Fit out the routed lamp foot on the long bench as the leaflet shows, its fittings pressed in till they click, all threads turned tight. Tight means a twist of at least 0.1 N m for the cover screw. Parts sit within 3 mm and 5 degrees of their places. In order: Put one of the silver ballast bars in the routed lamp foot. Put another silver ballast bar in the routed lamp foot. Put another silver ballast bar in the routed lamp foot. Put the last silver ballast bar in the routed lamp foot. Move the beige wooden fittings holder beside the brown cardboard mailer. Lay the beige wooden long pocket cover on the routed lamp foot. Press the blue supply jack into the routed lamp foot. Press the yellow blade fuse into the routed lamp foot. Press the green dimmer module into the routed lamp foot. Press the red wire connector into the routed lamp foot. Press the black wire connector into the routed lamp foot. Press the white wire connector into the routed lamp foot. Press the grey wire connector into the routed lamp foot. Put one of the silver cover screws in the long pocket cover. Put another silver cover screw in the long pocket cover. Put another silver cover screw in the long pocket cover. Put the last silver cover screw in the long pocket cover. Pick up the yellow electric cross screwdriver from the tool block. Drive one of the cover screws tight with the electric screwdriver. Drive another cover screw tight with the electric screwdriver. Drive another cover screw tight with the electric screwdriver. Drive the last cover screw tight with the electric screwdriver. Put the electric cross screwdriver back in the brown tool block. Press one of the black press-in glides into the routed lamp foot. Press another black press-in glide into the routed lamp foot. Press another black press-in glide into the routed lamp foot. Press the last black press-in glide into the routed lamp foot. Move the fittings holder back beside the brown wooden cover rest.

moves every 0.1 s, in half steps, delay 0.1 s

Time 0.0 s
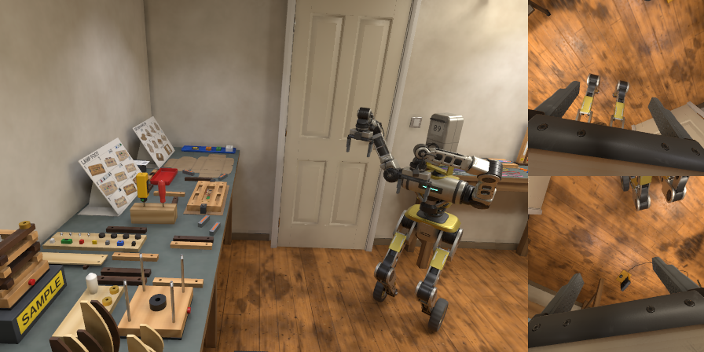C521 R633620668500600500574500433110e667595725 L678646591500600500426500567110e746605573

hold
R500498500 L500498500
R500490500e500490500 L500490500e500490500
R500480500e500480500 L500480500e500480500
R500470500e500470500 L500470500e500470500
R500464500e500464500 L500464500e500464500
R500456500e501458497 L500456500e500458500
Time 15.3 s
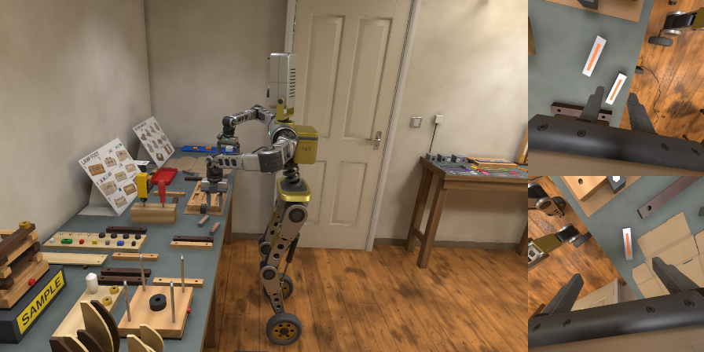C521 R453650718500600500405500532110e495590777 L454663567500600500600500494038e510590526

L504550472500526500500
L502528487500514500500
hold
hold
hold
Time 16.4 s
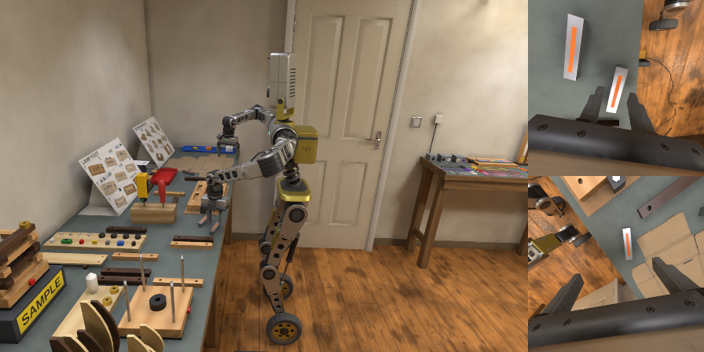C521 R453650718500600500405500532110e494589777 L455679562500600500597500477038e510593527

L499510498
hold
hold
L501500502500500500471
hold
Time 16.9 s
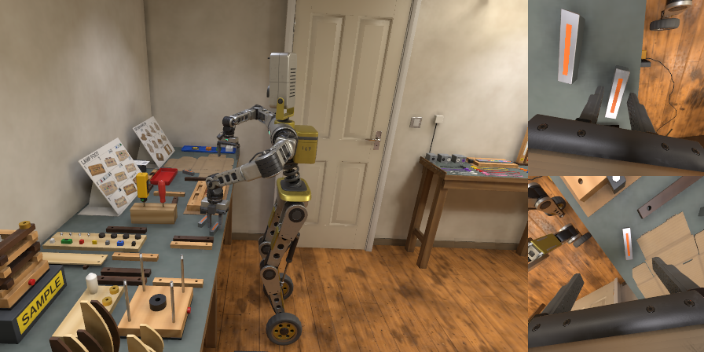C521 R453650718500600500405500532110e494589777 L455681562500600500597500477038e509593527

hold
L500500500
L500496500
L500476500
L498452501
L498430501
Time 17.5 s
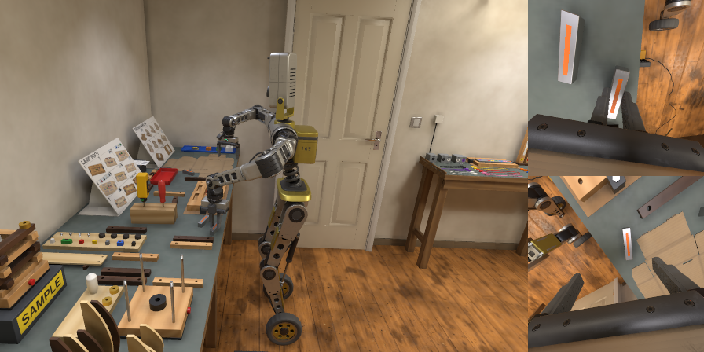C521 R453650718500600500405500532110e494589777 L455678562500600500597500477020e511593526

L499418506
L486424527500496500500
L471440553500492500500
L462460572500492500500e430472524
L460474583500492500500
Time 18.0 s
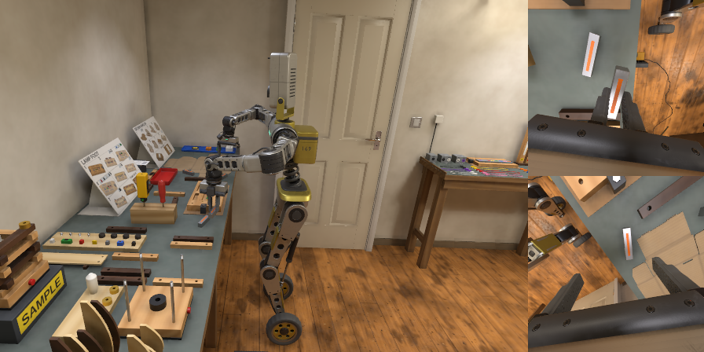C521 R453650718500600500405500532110e494589777 L451660569500600500598500480020e505588528

L459482586500492500500
L456486585500492500500
L456488585501492502500
L457488587501492502500e425484558
L459488586500492500500e430484562
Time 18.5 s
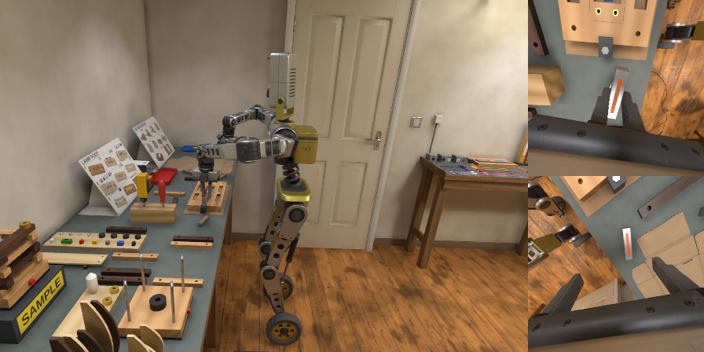C521 R453650718500600500405500532110e494589777 L440656592500600500599500488020e483583541

L456488585500492500500e433490567
L456490585501490502500e440492570
L457492587501490502500e444492574
L459494586500492500500
L460500583500494500500
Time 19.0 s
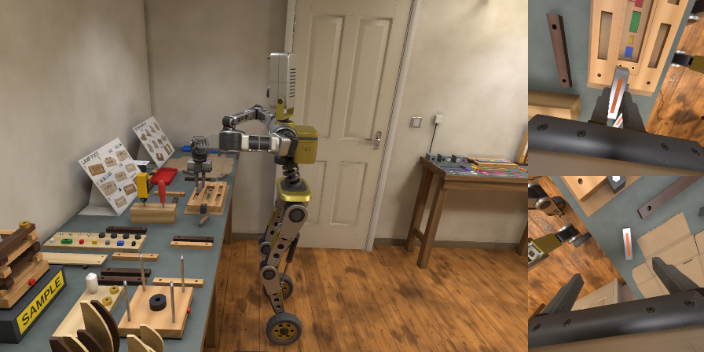C521 R453650718500600500405500532110e494590777 L428654616500600500600500496020e467581561

L464514571501492502500
L473532556501494502500
L484550531
L495562510500498500500
L499554498e495526508
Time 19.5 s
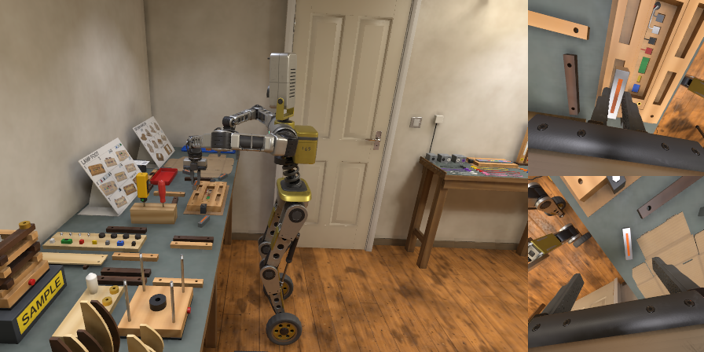C521 R453650718500600500405500532110e494590777 L421663631500600500600500501020e460589574

L501536497e497510507
L499516498e499502503
Le500502500
hold
hold
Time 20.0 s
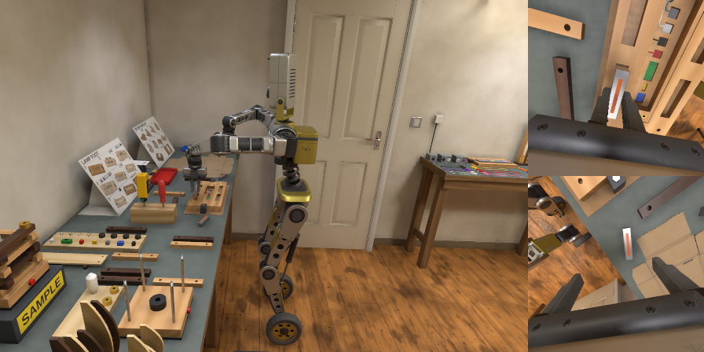C521 R453650718500600500405500532110e494590777 L421670630500600500600500502020e459591575

hold
hold
L501504502507500500500
L502508503512500500500
L501512502
L500510500503500501500
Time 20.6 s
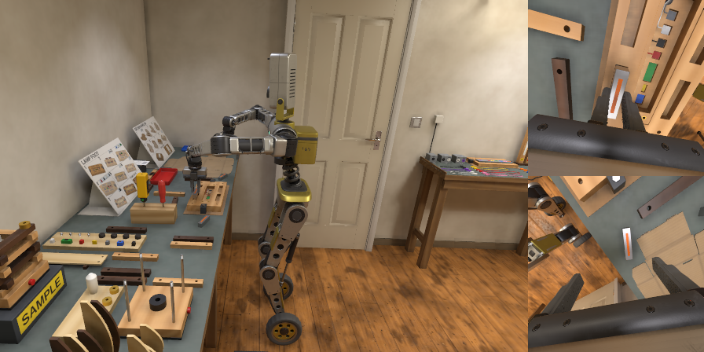C521 R453650718500600500405500532110e495590777 L421671631500600504600500502020e460592573

L500508496
L500506493
L501508497494500499500
L500512500488500500500
L501516502488500500500
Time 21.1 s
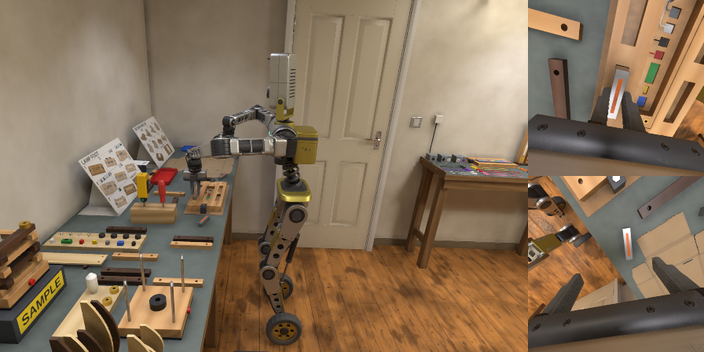C521 R453650718500600500405500532110e495590777 L421674630500600503600500502020e459594574

L501518502496500500500
L500520500
L500524500
L500524500
hold
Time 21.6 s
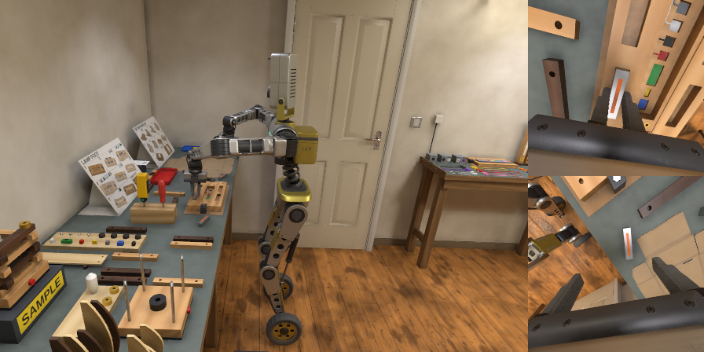C521 R454650718500600500405500532110e494590777 L421676630500600500600500502020e459595576

hold
L500510500
L500502500500500500510
L500500500
hold
hold
